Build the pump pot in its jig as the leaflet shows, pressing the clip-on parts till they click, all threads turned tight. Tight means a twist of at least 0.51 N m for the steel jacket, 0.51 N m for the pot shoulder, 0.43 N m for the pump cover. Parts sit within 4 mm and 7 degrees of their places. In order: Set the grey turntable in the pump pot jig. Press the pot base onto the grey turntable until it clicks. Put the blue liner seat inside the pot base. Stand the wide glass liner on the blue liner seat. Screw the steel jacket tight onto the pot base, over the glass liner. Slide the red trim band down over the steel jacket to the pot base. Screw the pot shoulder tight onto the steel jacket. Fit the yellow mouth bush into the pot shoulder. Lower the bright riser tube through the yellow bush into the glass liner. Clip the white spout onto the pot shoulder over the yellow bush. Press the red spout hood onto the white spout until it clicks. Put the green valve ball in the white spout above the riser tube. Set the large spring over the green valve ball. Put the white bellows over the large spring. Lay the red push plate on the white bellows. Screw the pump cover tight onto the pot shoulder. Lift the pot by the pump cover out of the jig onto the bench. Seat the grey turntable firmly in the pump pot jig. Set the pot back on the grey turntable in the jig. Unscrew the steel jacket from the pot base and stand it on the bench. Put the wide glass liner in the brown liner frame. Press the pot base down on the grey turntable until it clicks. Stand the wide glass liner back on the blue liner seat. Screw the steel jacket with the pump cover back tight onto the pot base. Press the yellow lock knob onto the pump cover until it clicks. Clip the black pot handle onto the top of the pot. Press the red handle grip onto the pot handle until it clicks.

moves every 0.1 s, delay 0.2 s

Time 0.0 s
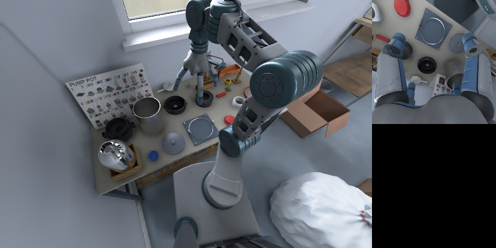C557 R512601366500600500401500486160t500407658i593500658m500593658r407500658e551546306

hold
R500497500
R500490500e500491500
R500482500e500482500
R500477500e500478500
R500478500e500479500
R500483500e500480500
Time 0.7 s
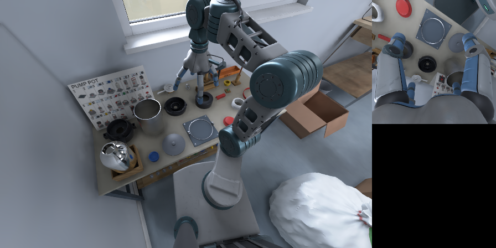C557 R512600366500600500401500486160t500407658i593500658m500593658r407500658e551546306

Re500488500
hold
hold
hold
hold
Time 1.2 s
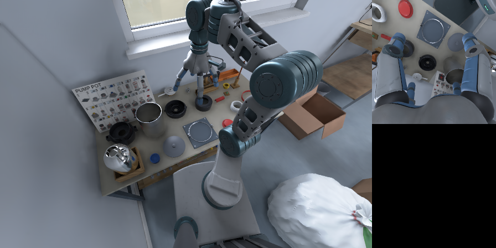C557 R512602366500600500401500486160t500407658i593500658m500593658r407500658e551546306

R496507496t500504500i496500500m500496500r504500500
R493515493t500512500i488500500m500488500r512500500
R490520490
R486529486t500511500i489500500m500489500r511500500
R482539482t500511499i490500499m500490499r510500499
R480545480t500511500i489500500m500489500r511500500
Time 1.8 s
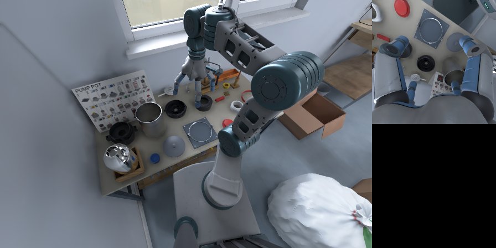C557 R509609362500600500401500486146t500418658i583500658m500583658r417500658e552546304

R479546479t500511500i489500500m500489500r511500500
R479546479t500512500i489500500m500489500r511500500
R479546479t500512500i489500500m500489500r511500500
R479546479t500511500i489500500m500489500r511500500
R479547479t500512500i489500500m500489500r511500500
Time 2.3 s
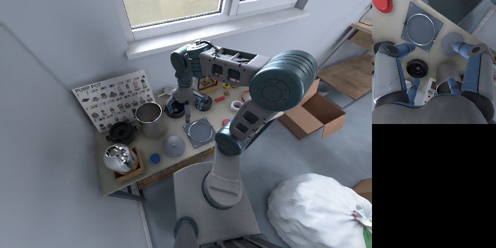C557 R498633352501600500401501486113t500435658i567500658m500567658r433500658e548546306

R479547479t500512500i489500500m500489500r511500500
R480546480t500512500i488500500m500488500r512500500
R480546480t500512500i488500500m500488500r512500500e468506517
R482545481t500512500i488500500m500488500r512500500e466509517
R486540485t500513500i487500500m500487500r513500500
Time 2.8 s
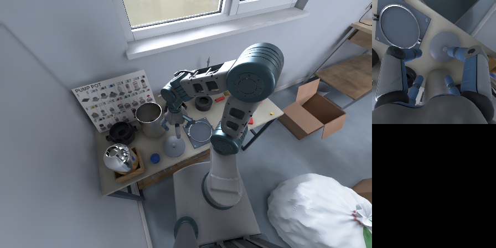C557 R487658341501600500401501486080t500453658i552500658m500552658r448500658e532547314

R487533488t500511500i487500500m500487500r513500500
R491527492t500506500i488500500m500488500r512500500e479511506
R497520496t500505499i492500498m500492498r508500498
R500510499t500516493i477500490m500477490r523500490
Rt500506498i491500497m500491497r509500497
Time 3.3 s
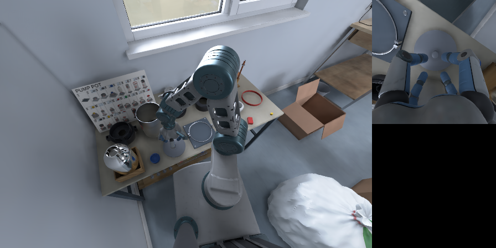C557 R481676335501600500401501486048t500468658i535500658m500535658r465500658e519552319

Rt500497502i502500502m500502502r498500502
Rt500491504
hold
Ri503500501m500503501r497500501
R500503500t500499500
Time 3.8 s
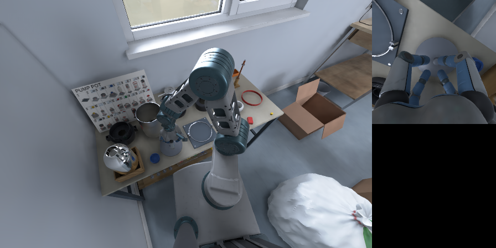C557 R481679334500600500401500486039t500471657i529500657m500529657r471500657e517553319

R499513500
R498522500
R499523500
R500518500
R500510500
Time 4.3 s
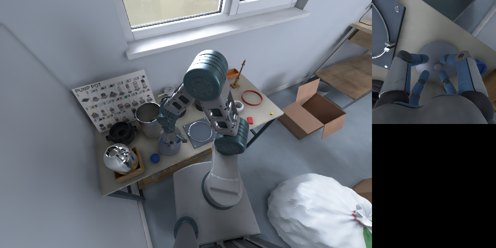C557 R480685334500600500401500486042t500470658i530500657m500530657r470500657e511557322

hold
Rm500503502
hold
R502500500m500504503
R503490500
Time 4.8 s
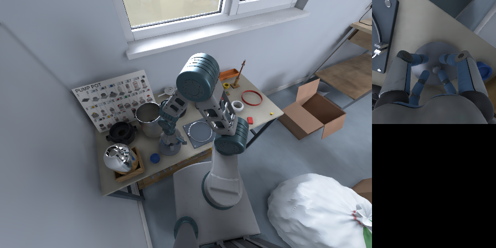C557 R480688334499600500401499486039t500470658i530500657m500528656r470500657e509558323

R503480500m500504502
R502477500m500501500
R501481500m500499499
R500490500
hold
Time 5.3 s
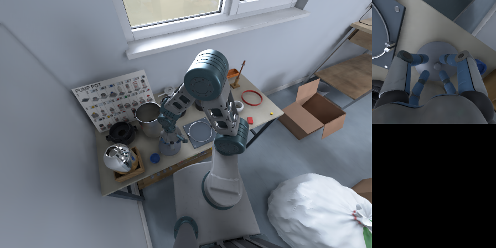C557 R481680334500600500401500486043t500470658i530500657m500532658r470500657e516553320

hold
R499499501
R494493502
R488488503
R484492504
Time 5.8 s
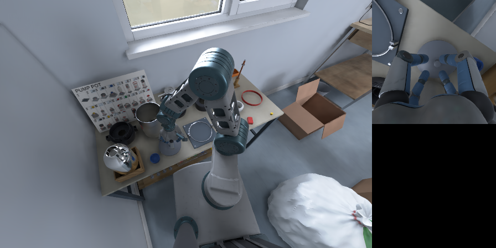C557 R480678335500600500401500486042t500470658i530500657m500531658r470500657e517553319

R484499505
R490506504
R497510501
R500508500
hold
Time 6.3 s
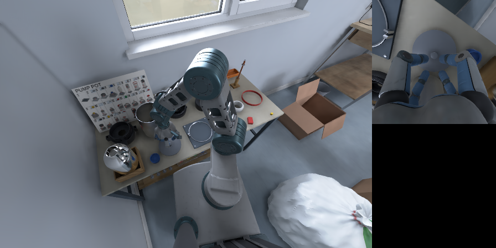C557 R474678336500600500401500486042t500470658i530500657m500531658r470500657e513554321

hold
hold
R500512500
R500523500
R500525500
R500519500
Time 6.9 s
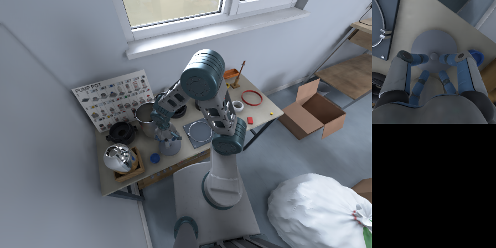C557 R474682336500600500401500486042t500470658i530500657m500531658r470500657e508557323

R501510500500500501500
R500503500
hold
R500500500
hold
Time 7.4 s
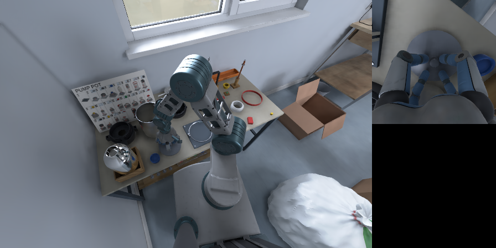C557 R474689336500600500401500486042t500470658i530500657m500531658r470500657e505560324

R501502500
R500504500
R500504500
R500500500
hold
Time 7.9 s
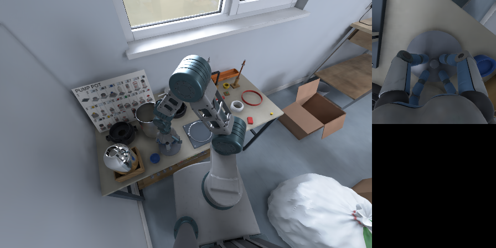C557 R474690336500600500401500486042t500470657i530500657m500531657r470500657e504560324

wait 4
Rt500502500i498500500m500498500r502500500
Rt500512500i488500500m500488500r512500500
hold
Rt500512500i488500500m500488500r512500500
Rt500502499i497500498m500498499r502500499
Rt500509495i485500492m500490494r510500494
Rt500515490i475500484m500481487r519500487
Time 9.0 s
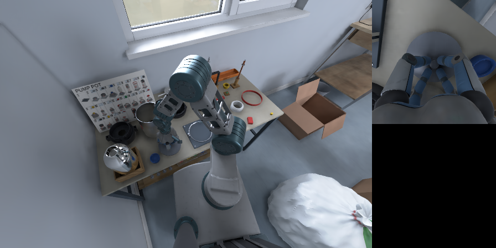C557 R474689336500600500401500486022t500478659i524500659m500519658r482500658e504560324

Rt500517489i473500483m500475483r524500484
Rt500515491i475500485m500477485r522500486
Rt500511494i480500489m500482490r516500490
Rt500509496i484500491m500486492r513500493
hold
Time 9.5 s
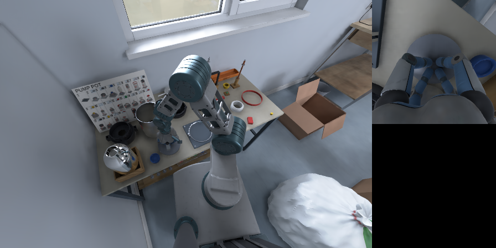C557 R474690336500600500401500486018t500481656i520500656m500517655r484500655e504560324

hold
R501487500
R503473501
R513466506t500511495i482501490m500484491r514501492
R524467512t500512494i479501489m500482490r517501490
R535474517t500514492i476501486m500479487r520501488
R541482520t500515492i475501485m500478486r521501487
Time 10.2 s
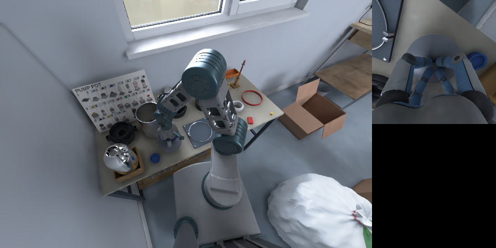C557 R479677339499600500401499486017t500481656i520500656m500517655r484500655e518553321

R543489521i475501485r521501487
R544494521i475501485r521501487
R545498522
R545501522
R545503522
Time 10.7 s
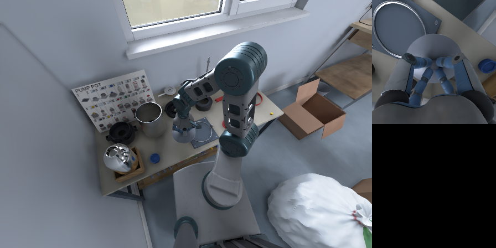C557 R502671350499600500401499486017t500481655i520500656m500517655r484500655e536549320

R543506521i475501485r521501487
R536513517i475501485r521501487
R526520512i475501485r521501487
R513524506i475502485m500479487r521501487
R504522502i475502485r521502487
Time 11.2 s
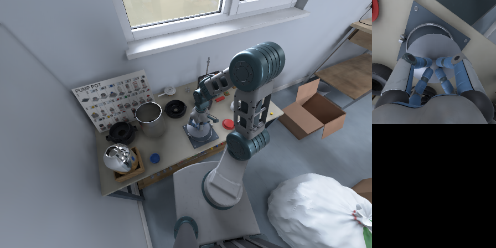C557 R523677360499600499401499486017t500481655i520500656m500517655r484500655e544552326

R500513500i475502485r521502487
R500504500i475502485r521502487
Ri475502485r521502487
Ri475502485r521502487
R500500499i475502485m499479487r521502487
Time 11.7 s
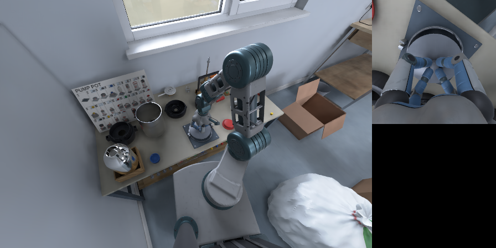C557 R524683360500600500401499486017t500481655i520500656m500517655r484500655e542554331

R502500497i475502485m499479487r521502487
R504500495i475502485m499479487r521502487e506501495
R503500496i475502485m499479487r521502487
Ri475502484m499479487r521502487
Ri475502484m499479487r521502487
Ri475502485m499479487r521502487
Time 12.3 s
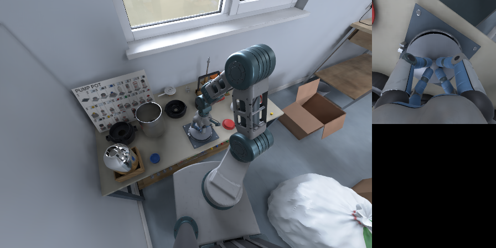C557 R525683359500600500401500486017t500481655i520500656m500517655r484500655e543555330

Ri475503485m499479487r521502487
R500501500i475503485m499479487r521503487
R499503500i475503485m499479487r521503487
R500505500i475503485m499479487r521503487
R500505500i475503485m499479487r521503487
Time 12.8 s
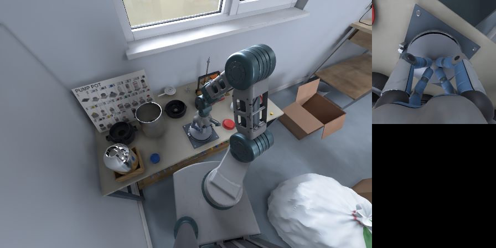C557 R525684359500600500401500486017t500481655i520500656m500517655r484500655e543555330

R500505500i475503485m499479487r521503487
R500505500i475503485m499479487r521503487
R500505500i475503485m499479487r521503487
R500505500i475503485m499479487r521503487
Ri475503485m499479487r521503487
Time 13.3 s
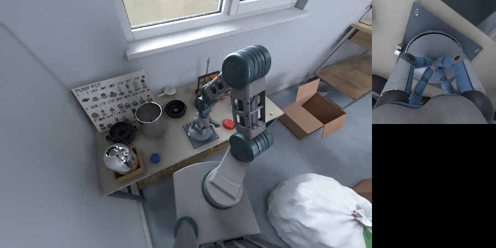C557 R525687359500600500401500486017t500481655i520500656m500517655r484500655e541557332

Ri475503485m499479487r521503487
R500500500i475503485m499479487r521503487
Ri475503485m499479487r521503487
Ri475503485m499479487r521503487
Ri475503485m499479487r521503487
Ri475503485m499479487r521503487
Ri475503485m499479487r521503487
Rt500507496i487502493m499489494r511502494
Rt500499500i501500500m500500499r501500500
Rt500498500i502500500m500502500r498500500
Rt500496500i504500500m500504500r496500500
Rt500493500i507500500m500508501r491500500
Rt500491501i509500501m500511502r488500502
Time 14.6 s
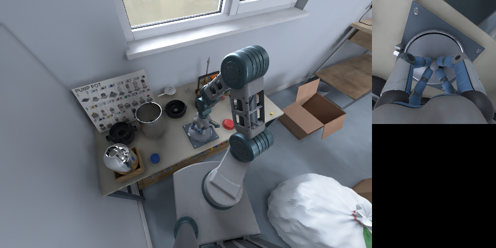C557 R525687359499600500401499486022t500478656i522500656m500519655r482500655e541557333

Rt500494502i506500501m500509502
Rt500497502i505500502r494500502
R500495500t500498502i504500502
R500487500t500497501i502500501
R500482500t500499500i501500500
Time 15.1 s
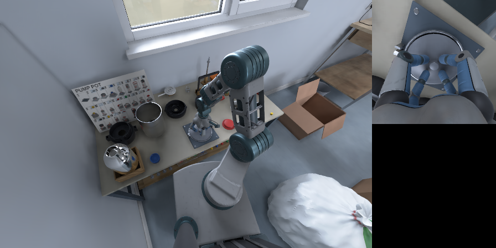C557 R525687359500600500401500486040t500470658i531500657m500530657r470500657e542556332

R500483499i499500499
R500489500
R500495500i499500500
hold
hold
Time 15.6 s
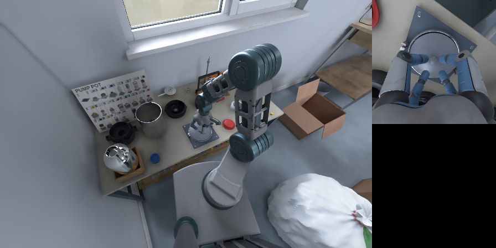C557 R525680359500600500401500486041t500469658i530500657m500530657r470500657e545553327

R493492508500498500500t500494500i506500500m500507500r494500500
R484483517500494500500t500482500i518500500m500519500r482500500
R474483528500487500500t500471500i529500500m500529500r470500500
R467487537500481500500t500465500i537500500m500536500r463500500
R463491542500477499500t500462500i540500500m500539500r460500500
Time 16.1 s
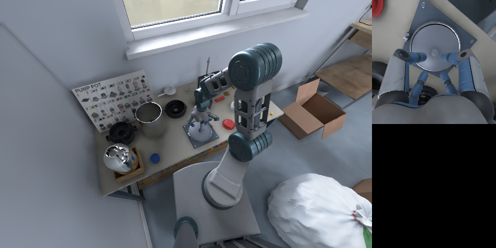C557 R518674366499600500403499476072t500454658i544500658m500545657r456500658e543553328

R461493543501476500500t500469499i533500499m500533499r467500499
R460495543501476500500i521500499m500522499r479500499
R461496543501476500500
R461498543501476500500t500498500m500504500
R462501541501477500500
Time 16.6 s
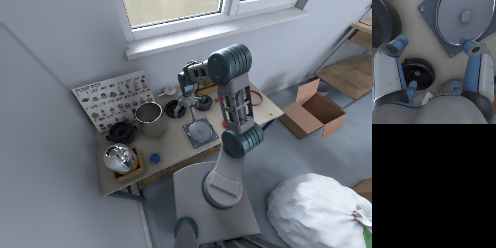C557 R498671388500600500423500437157t500412657i587500658m500587657r413500658e529561341

R467505536501482500500
R473509530501487500500
R483513519501493501500
R491516510501497501500
R497511504
